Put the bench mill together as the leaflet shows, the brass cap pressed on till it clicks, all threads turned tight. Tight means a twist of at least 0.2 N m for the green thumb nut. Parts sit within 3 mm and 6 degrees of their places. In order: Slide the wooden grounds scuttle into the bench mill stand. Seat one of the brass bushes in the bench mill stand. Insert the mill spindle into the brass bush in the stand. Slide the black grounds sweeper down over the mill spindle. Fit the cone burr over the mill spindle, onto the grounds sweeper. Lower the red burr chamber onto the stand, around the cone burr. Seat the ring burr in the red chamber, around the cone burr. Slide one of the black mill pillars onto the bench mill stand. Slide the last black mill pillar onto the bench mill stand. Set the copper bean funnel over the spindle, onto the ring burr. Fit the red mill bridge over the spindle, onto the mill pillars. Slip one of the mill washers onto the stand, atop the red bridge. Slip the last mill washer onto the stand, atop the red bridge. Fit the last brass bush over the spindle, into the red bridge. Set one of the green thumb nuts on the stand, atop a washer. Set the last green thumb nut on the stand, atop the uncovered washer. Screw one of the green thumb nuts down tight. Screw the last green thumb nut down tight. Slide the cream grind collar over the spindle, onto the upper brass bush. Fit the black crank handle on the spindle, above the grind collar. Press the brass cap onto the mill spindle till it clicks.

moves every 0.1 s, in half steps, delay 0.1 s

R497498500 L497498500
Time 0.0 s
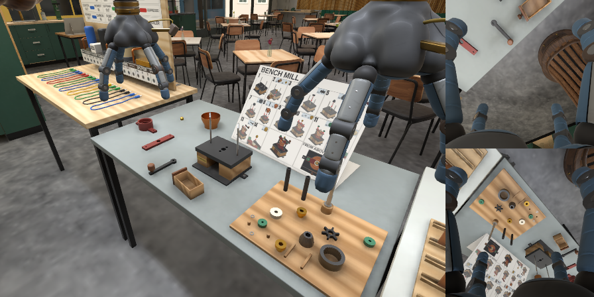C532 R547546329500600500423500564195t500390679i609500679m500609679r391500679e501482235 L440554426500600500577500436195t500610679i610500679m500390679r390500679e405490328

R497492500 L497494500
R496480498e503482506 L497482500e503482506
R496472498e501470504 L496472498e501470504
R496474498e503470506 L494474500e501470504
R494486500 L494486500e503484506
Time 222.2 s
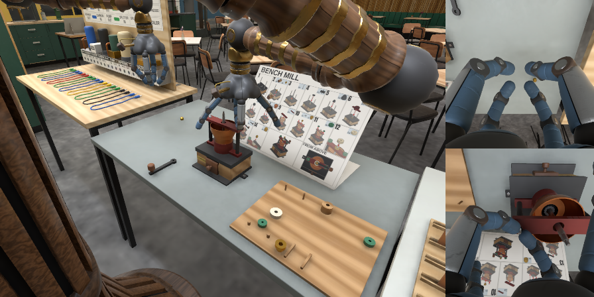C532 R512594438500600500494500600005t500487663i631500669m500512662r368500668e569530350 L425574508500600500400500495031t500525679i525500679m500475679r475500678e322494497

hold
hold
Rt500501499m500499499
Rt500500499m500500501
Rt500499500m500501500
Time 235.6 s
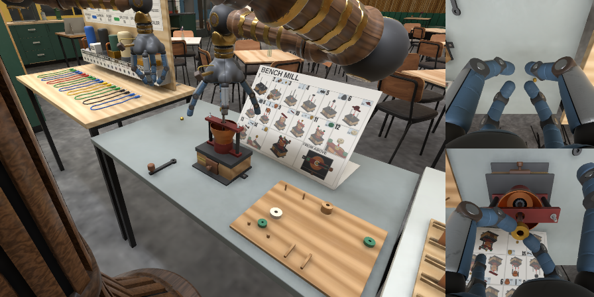C532 R500584449500600501495499600021t500480662i615500677m500521662r384500677e566521368 L425574508500600500400500495031t500525679i525500679m500475679r475500678e322494497

R500510497
R500508497
R500504497
hold
hold
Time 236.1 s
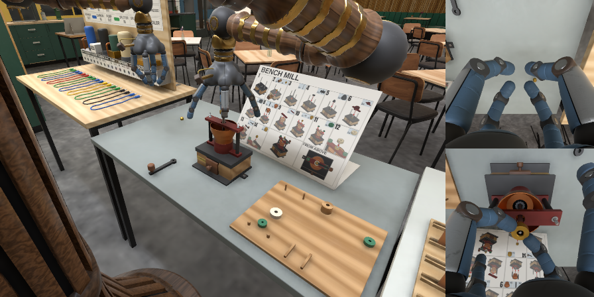C532 R500586448500600501495499600021t500480662i615500677m500521662r384500677e566522368 L425574508500600500400500495031t500525679i525500679m500475679r475500678e322494497

R500492497
R500486497
hold
R499496496
hold
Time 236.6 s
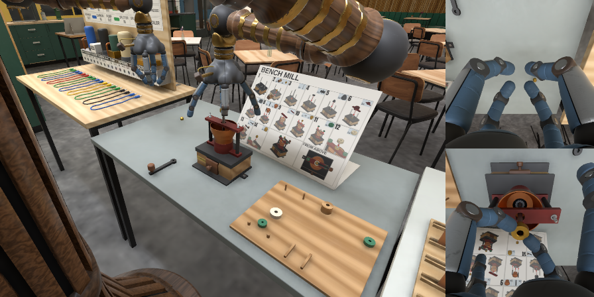C532 R500584448500600501495499600021t500480662i615500677m500521662r384500677e566521368 L425574508500600500400500495031t500525679i525500679m500475679r475500678e322494497

hold
R500502497e501494504
R501506499
R501506499
R500506497
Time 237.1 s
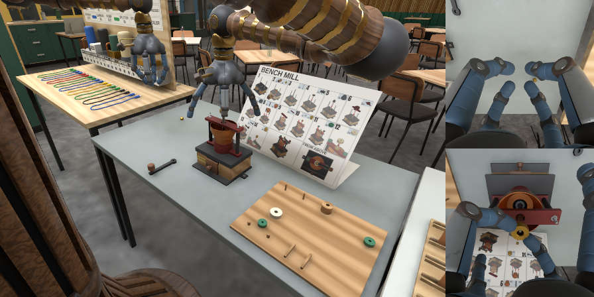C532 R500586449500600501495499600021t500480662i615500677m500521662r384500677e567521368 L425574508500600500400500495031t500525679i525500679m500475679r475500678e322494497

hold
R502500496
hold
hold
R500514497
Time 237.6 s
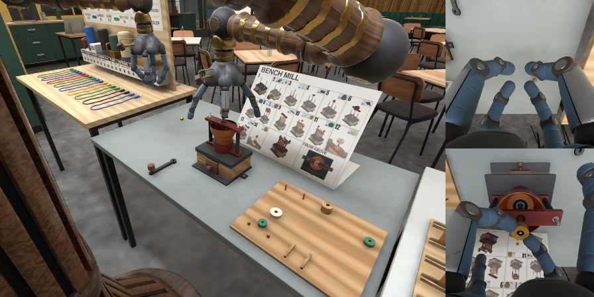C532 R500586448500600501495499600021t500480662i615500677m500521662r384500677e567521368 L425574508500600500400500495031t500525679i525500679m500475679r475500678e322494497

R500528497
R500528497
R500518497
hold
hold
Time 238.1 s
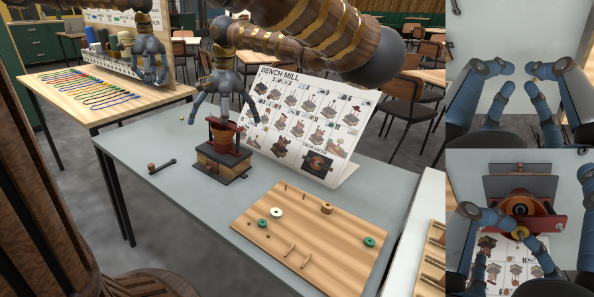C532 R500592448500600500495500600021t500480662i615500677m500521662r384500677e565524367 L425574508500600500400500495031t500525679i525500679m500475679r475500678e322494497

hold
R500502497
R500506497
hold
R500500497
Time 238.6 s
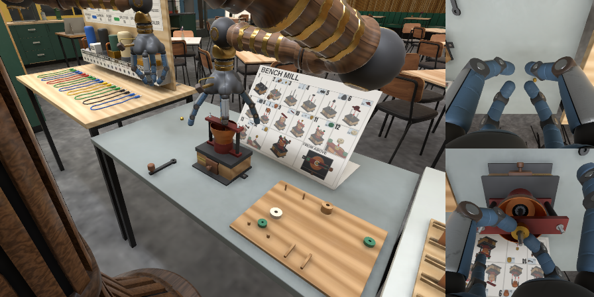C532 R500593448500600501495499600021t500480662i615500677m500521662r384500677e565525367 L425574508500600500400500495031t500525679i525500679m500475679r475500678e322494497

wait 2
Rt500504497m500493496
Rt500499500m500499500
Rm500501500
Rt500499500m500502500
Rt500498499m500502499
Rt500497499m500502499
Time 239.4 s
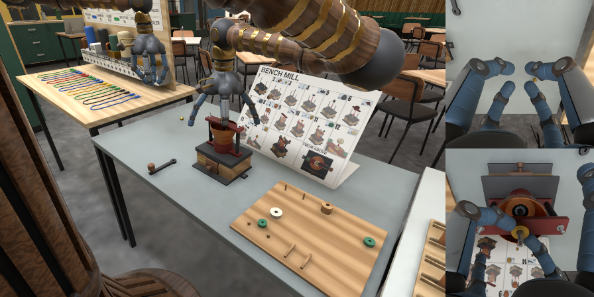C532 R500593448500600501495499600026t500478662i615500677m500523663r384500677e565525367 L425574508500600500400500495031t500525679i525500679m500475679r475500678e322494497

Rt500495500i513500493m500504500r488500493
Rt500496501i517500491r483500491
R500500497i517500490r476500485
Ri516500489r482500488
Ri514500489r488500491
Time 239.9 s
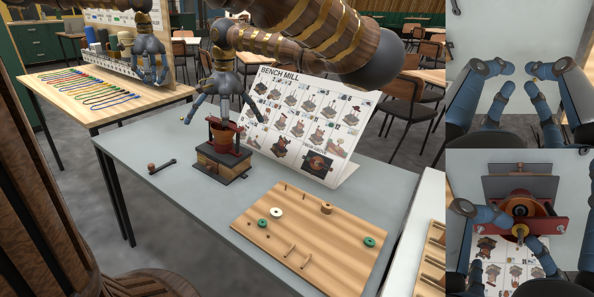C532 R500593448500600501495499600035t500473662i632500668m500527662r364500666e565525367 L425574508500600500400500495031t500525679i525500679m500475679r475500678e322494497

Ri511500491r493500494
Ri507500495
hold
Rr497500497
R500486497t500498500m500503500
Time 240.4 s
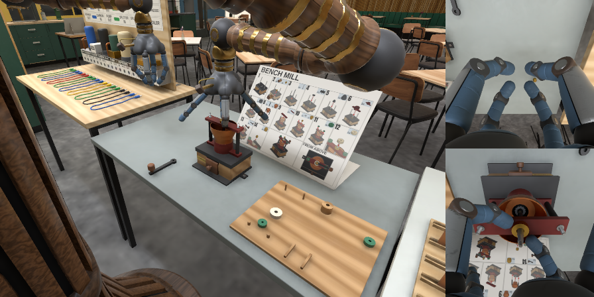C532 R500593448500600501495499600035t500473662i646500658m500527662r356500660e565525367 L425574508500600500400500495031t500525679i525500679m500475679r475500678e322494497

R500462497
R502436493e511466512
R504414486t500499500
R510430464499502501500
R523474433499506501500
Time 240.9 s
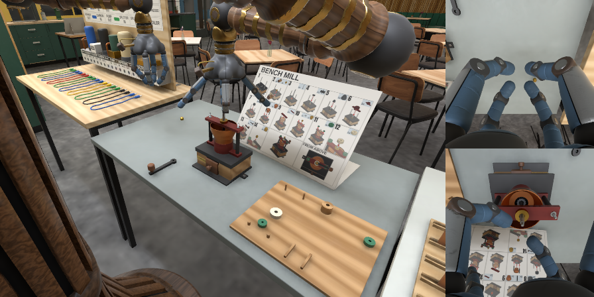C532 R501577445500600501495499600040t500471663i646500658m500530663r356500660e569518366 L425574508500600500400500495031t500525679i525500679m500475679r475500678e322494497

R533516414500510500500e524514416
R535540407500510500500
R533550408497508500500
R530552411497508500500
R529552412499508501500e506518398
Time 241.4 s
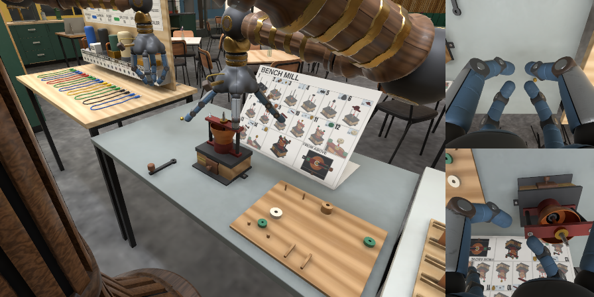C532 R510587421500600501504499600040t500470663i646500658m500530663r356500660e574524339 L426574508500600500400500495031t500525679i525500679m500475679r475500678e322494497

R532550413500508500500e503510395
R532550413499508499500e499508397
R532550410497508500500e493506396
R532552413499510501500e490500393
R532552413500510500500
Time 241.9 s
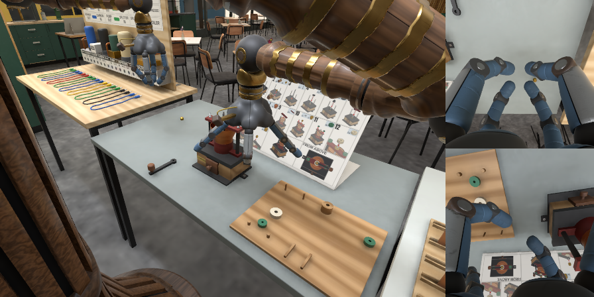C532 R518602398500600501512499599040t500470663i646500658m500530663r356500660e573526309 L425574508500600500400500495031t500525679i525500679m500475679r475500678e322495497

R532550413500508500500
R532550413500508500500
R529558418499508499500
R524566428499508499500
R518568449
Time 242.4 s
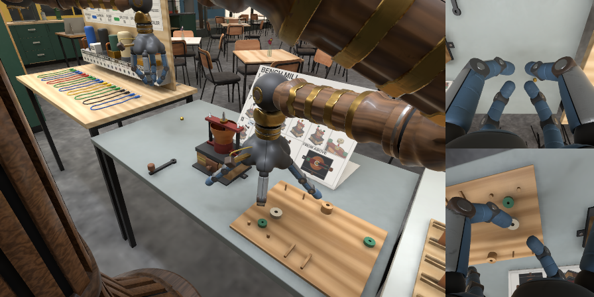C532 R526618376501600501519499598040t500470663i646500658m500530663r356500660e566524282 L425574508500600500400500495031t500525679i525500679m500475679r475500678e322495497

R512562471499502501500
R503542489
R500516497
hold
hold
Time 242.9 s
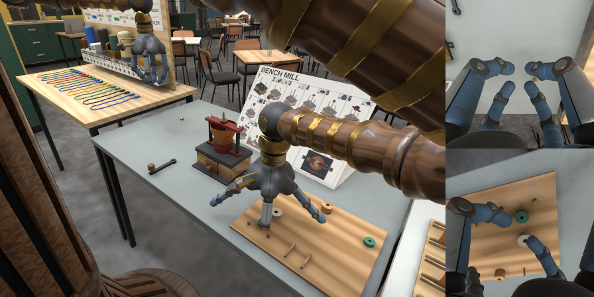C532 R528627372500600500520500598040t500470663i646500658m500530663r356500660e563526279 L426574508500600500400500495031t500525679i525500679m500475679r475500678e322495497

hold
R494514500
R490528501
R494536500
R499538499
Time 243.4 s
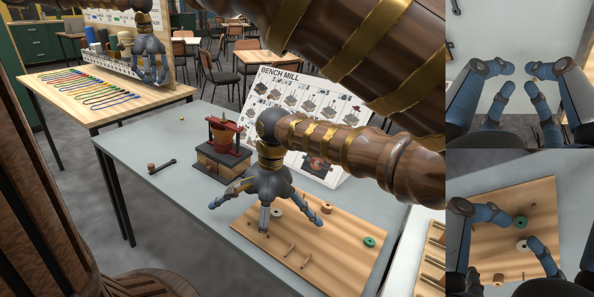C532 R527633372500600500520500598040t500470663i646500658m500530663r356500660e562529280 L426574508500600500400500495031t500525679i525500679m500475679r475500678e322495497

R499532499
R499522499
R499510499
hold
hold
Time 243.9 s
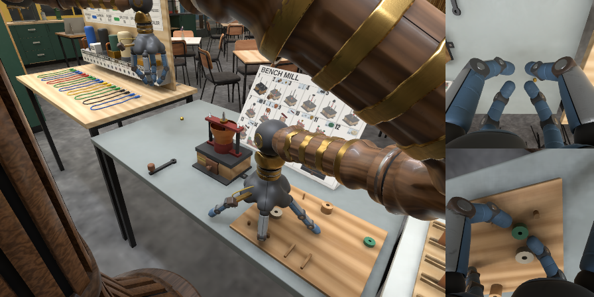C532 R527638372500600500520500598040t500470663i646500658m500530663r356500660e561532281 L426574508500600500400500495031t500525679i525500679m500475679r475500678e322495497

hold
hold
hold
R500500500
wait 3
Rt500505500m500495500r498500498
hold
hold
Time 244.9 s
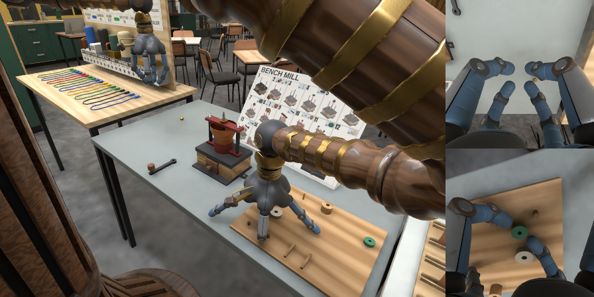C532 R527638373500600500520500598033t500474663i646500658m500527663r357500661e561532281 L426574508500600500400500495031t500525679i525500679m500475679r475500678e322495497

Rt500504500m500495500
Rt500504500m500495500
Rt500504500m500495500
Rt500504500m500495500
Rt500501499m500497498
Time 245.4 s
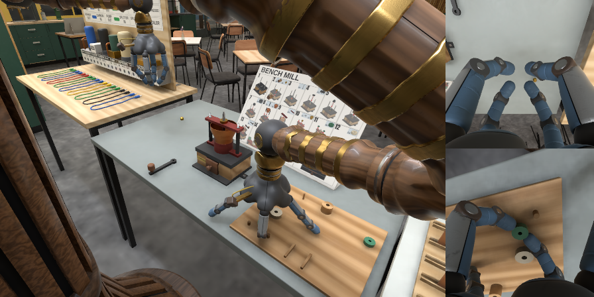C532 R527638373500600500520500598024t500479663i646500658m500522663r358500661e561532281 L426574508500600500400500495031t500525679i525500679m500475679r475500678e322495497

Rt500505496i496500504m500492494r500501500
Rt500508493i493500506m500487490r504500503
Rt500509493i492500506m500487490r507500506
Rt500509494i492500506r508500506
Ri492500506m498488492r506500504
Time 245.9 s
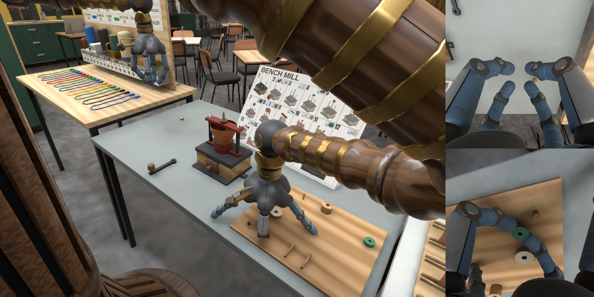C532 R527638373500600500520500598020t500480661i637500665m502520661r364500666e561532281 L426574508500600500400500495031t500525679i525500679m500475679r475500678e322495497

Rt500508495i492500505m498488493r506500504
Ri492500505r507500505
R497488497i492500505r508500505
R497466497i492500505
R490448509i491500505r504500502
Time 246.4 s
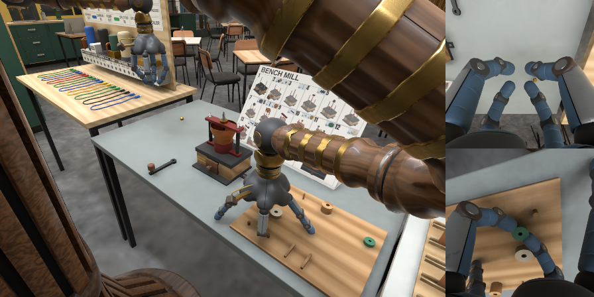C532 R527634372500600500520500598020t500480661i625500672m501520661r373500672e561530280 L426574508500600500400500495031t500525679i525500679m500475679r475500678e322495497

R470438530500498500500r504500502
R454438547500494500500r505500503
R443444559500492500500i496500501r506500503
R437450565500492500500
R434452564500492500500
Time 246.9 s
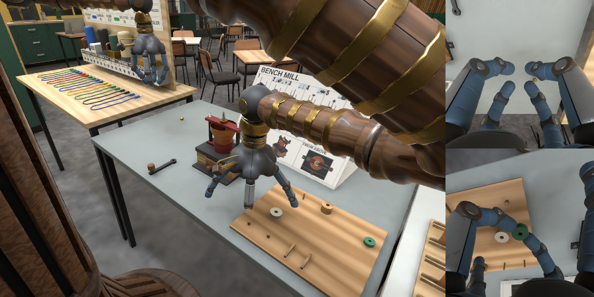C532 R514619386500600500515500599020t500480661i617500676m501520661r380500675e565535295 L426574508500600500400500495031t500525679i525500679m500475679r475500678e322495497

R434452564500492500500i499500501r503500501
R436450563500492500500
R440452565500492500500r503500501
R444452569501492499500e491520613
R448452574501492499500e488514615
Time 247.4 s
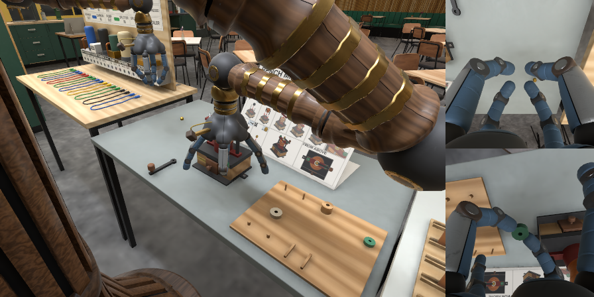C532 R497605404500600500508500600020t500480661i616500677m501520661r384500677e564543325 L425574508500600500400500495031t500525679i525500679m500475679r475500678e322494497

R453454577501492501500e481510614
R459456580501492501500e487498611
R470456583501492499500e507452622
R480458588501494499500e523412624
R488460591501494501500e511422605
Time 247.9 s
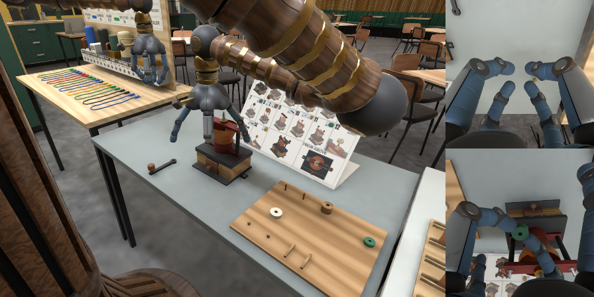C532 R487593427501600499501501600020t500480661i616500677m501520661r384500677e563534358 L425574508500600500400500495031t500525679i525500679m500475679r475500678e322494497

R498462593503494503500e494452580
R508466592e488464567
R513468593503496500500e484468563
R513470593503494500500e480468564
R510484577
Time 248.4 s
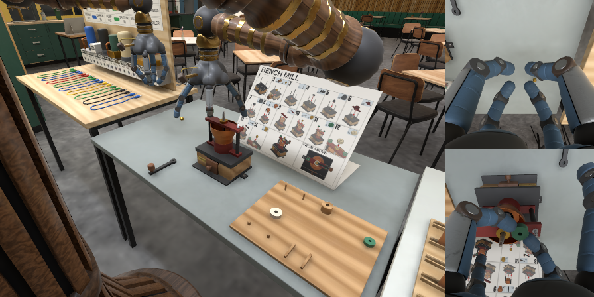C532 R489584454500600499496501600020t500480661i616500677m501520661r384500677e560523379 L425574508500600500400500495031t500525679i525500679m500475679r475500678e322494497

R509506551503498500500
R507516526m497487492r501500500
hold
hold
hold
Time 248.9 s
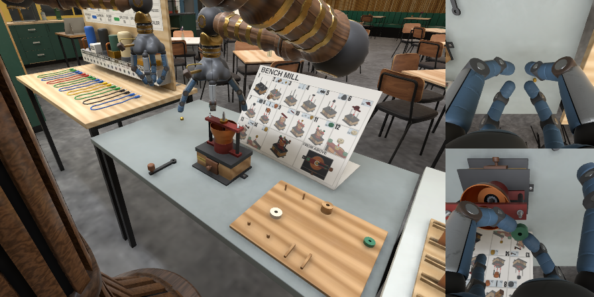C532 R490586462500600500495500600020t500480661i616500677m500520662r385500677e558523383 L425574508500600500400500495031t500525679i525500679m500475679r475500678e322494497

hold
hold
R495506494
R489510488
R488512487
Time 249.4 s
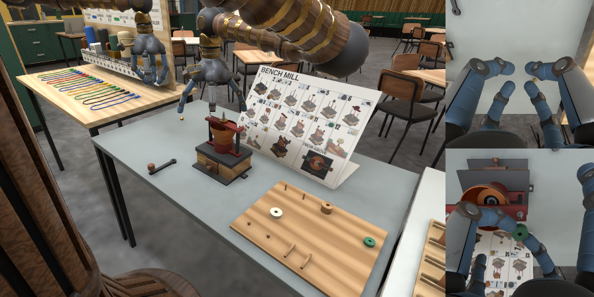C532 R488587461500600500495500600020t500480661i616500677m499520662r385500677e557524382 L425574508500600500400500495031t500525679i525500679m500475679r475500678e322494497

R491512487
R493514490
R497512494
R500506497
hold
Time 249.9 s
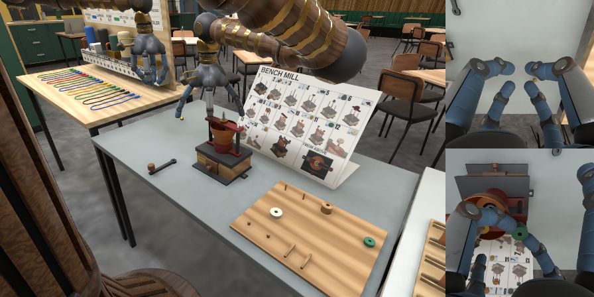C532 R487591459500600500495500600020t500480661i616500677m499520662r385500677e557526381 L425574508500600500400500495031t500525679i525500679m500475679r475500678e322494497

Rm500488492
hold
hold
hold
hold
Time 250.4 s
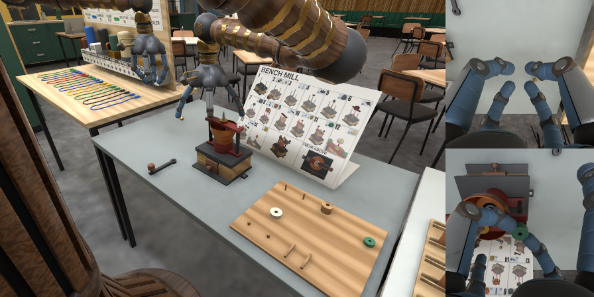C532 R487590459500600500495500600020t500480661i616500677m501520662r385500677e557526381 L425574508500600500400500495031t500525679i525500679m500475679r475500678e322494497

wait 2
R499502496
R499508496
R502510496
R502508496
R500504497
hold
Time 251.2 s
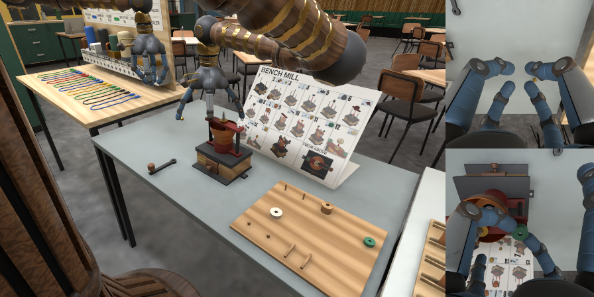C532 R487593459500600500495500600020t500480661i616500677m501520662r385500677e556527381 L425574508500600500400500495031t500525679i525500679m500475679r475500678e322494497

hold
Rt500504497m499493496
Rt500499500m500499500
Rm500501500
Rt500498500m500501500
Rt500498500m500502500
Rt500497500i502500499m500503500r498500499
Rt500495501i514500493m500505500r487500493
Ri517500491m499505500r483500491
Rt500497501i521500487r479500487
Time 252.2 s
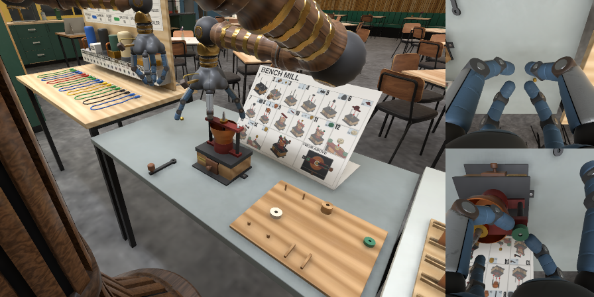C532 R487593459500600500495500600033t500474662i627500672m501526662r375500672e556527381 L425574508500600500400500495031t500525679i525500679m500475679r475500678e322494497

Ri517500488
R500486497m500500501r489500492
R500464497i507500494r493500495
R508440491500498500500i504500496r495500496e512468508
R521424481r495500497e524458497
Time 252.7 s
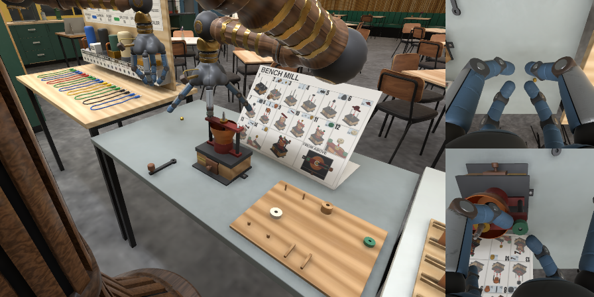C532 R488586459500600501494499600035t500473663i644500659m500528663r358500660e558523381 L425574508500600500400500495031t500525679i525500679m500475679r475500678e322494497

R546440470500496500500i502500498
R569480454500492500500
R584512444499492501500
R587526444499492501500e540500416
R585530445499492499500
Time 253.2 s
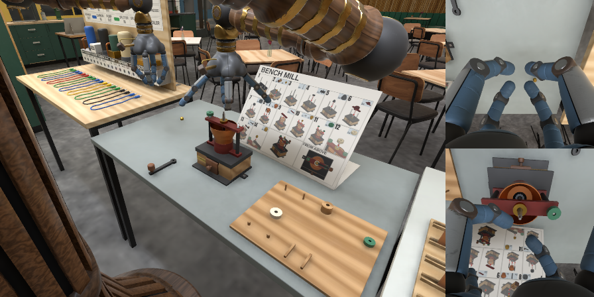C532 R506581447499600501488499599035t500473663i646500657m500528663r354500658e569520364 L426574508500600500400500495031t500525679i525500679m500475679r475500678e322494497

R582532445499492499500
R582532445499492499500 L499498499
R582532445500492500500e522496413
R581532441500492500500e519492413
R581532438499492499500e514494417
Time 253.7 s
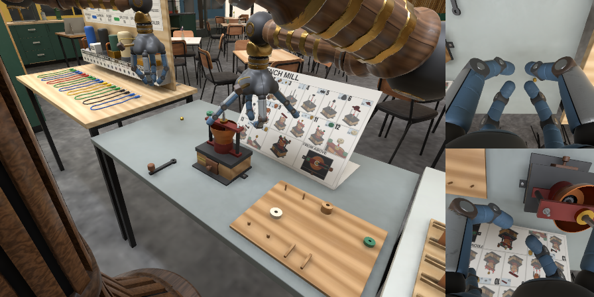C532 R529591433500600501480499598035t500473663i646500657m500528663r354500658e576520339 L425574508500600500400500495031t500525679i525500679m500475679r475500678e322494497

R578532438499494499500e510496416
R576532438500494500500e506496417
R573534435500492500500e502494418
R572534430500492500500e499492421
R570532429500492500500
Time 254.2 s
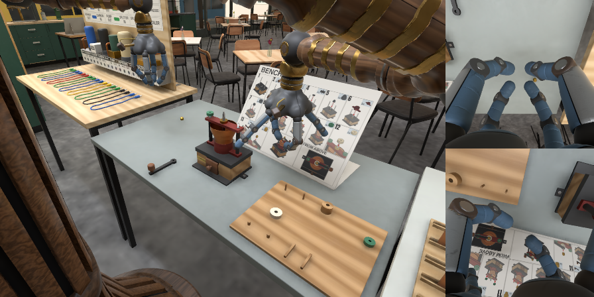C532 R550600415500600501472499596035t500473663i646500657m500528663r354500658e577519315 L426574508500600500400500495031t500525679i525500679m500475679r475500678e322494497

R569534427499492499500
R566534427499492499500
R564534424500492500500e488488430
R561534421500494500500e487486431
R560534420501494499500e484488434
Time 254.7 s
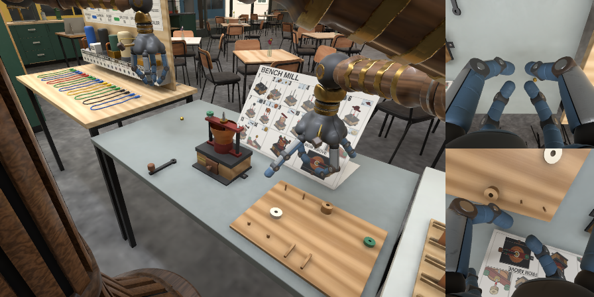C532 R568610395499600500465500594035t500473663i646500657m500528663r354500658e574516293 L426574508500600500400500495031t500525679i525500679m500475679r475500678e322494497

R558534421501492499500
R557534420499492499500
R554534419499492499500
R555534418500494500500
R554534419500494500500
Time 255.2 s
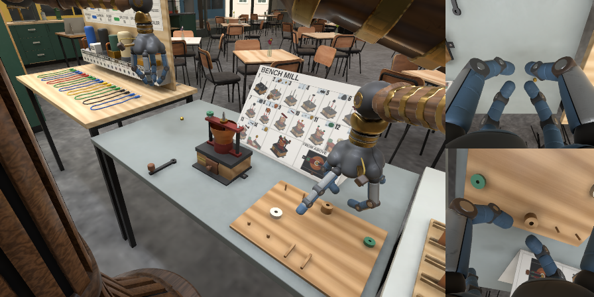C532 R584620373500600500458499591035t500473663i646500657m500528663r354500658e567514276 L426574508500600500400500495031t500525679i525500679m500475679r475500678e322495497

R555534421499492499500e482492462
R548530430499492499500e486490469
R537522443e488494478
R523514463501498499500e492498485
R509504484
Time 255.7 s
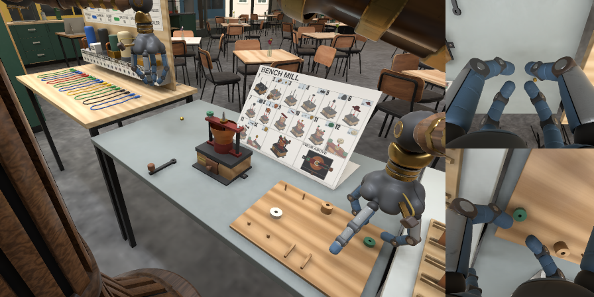C532 R596628357500600501453499588035t500473663i646500657m500528663r354500658e563512268 L426574508500600500400500495031t500525679i525500679m500475679r475500678e322494497

hold
hold
hold
hold
R497500500
hold
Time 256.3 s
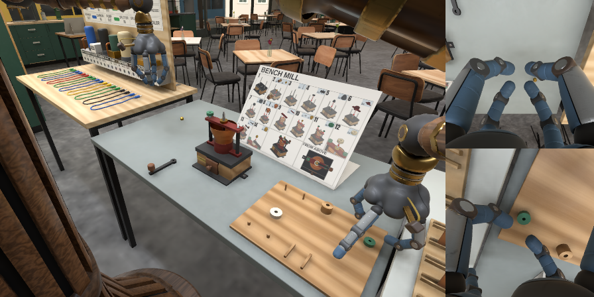C532 R596628356500600501453499588035t500473663i646500657m500528663r354500658e563512267 L426574508500600500400500495031t500525679i525500679m500475679r475500678e322495497

hold
R497498500
hold
hold
R493512501t500498500m500502500
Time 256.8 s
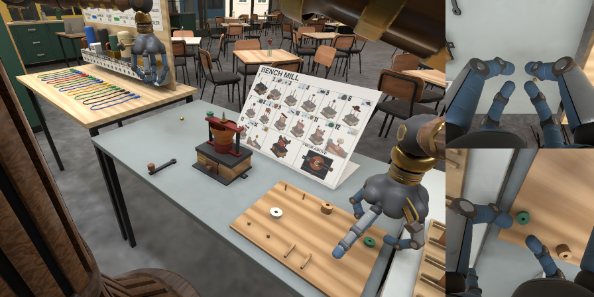C532 R596628356500600501453500588035t500473663i646500657m500528663r354500658e563512267 L426574508500600500400500495031t500525679i525500679m500475679r475500678e322495497

R487526501
R490534501t500498500
R496536501
R497530500
R500528497t500497502
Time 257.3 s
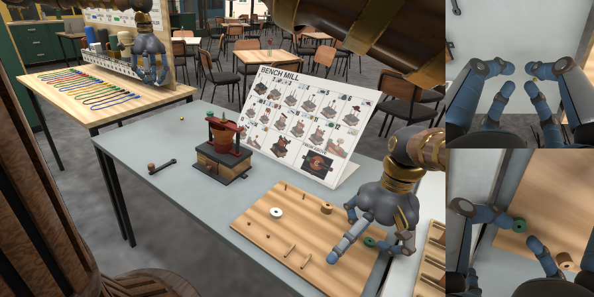C532 R594635357501600500453500588036t500474660i646500657m500529663r354500658e562517270 L425574508500600500400500495031t500525679i525500679m500475679r475500678e322494497

R503520495t500495503
Rt500493504
hold
Rt500492505
R505506490t500491505
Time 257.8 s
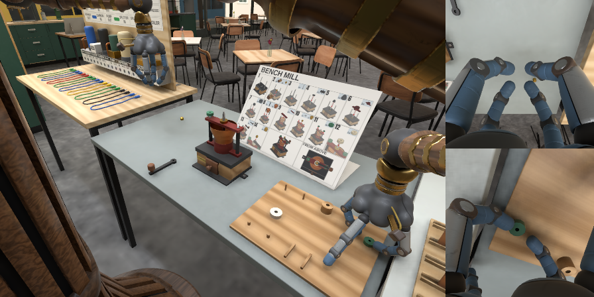C532 R593637358502600498453502588035t500475660i646500657m500529663r354500658e563518271 L425574508500600500400500495031t500525679i525500679m500475679r475500678e322495497

R505488490t500490506
R506464489t500489505
R506438489t500491504
R502424493e508452482
R499428499t500504498e509456489
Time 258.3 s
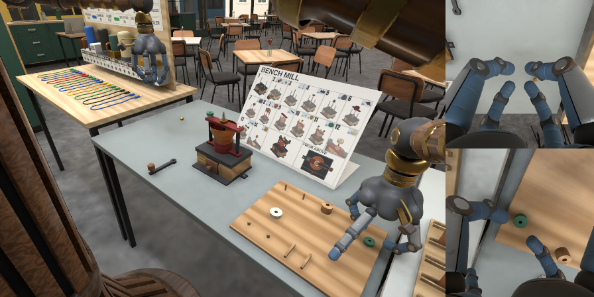C532 R594625356501600500453500588046t500463666i646500657m500529663r354500658e563511266 L426573508500600500400500495031t500525679i525500679m500475679r475500678e322495497

R497444500t500506497
R497470500t500506497
hold
hold
hold
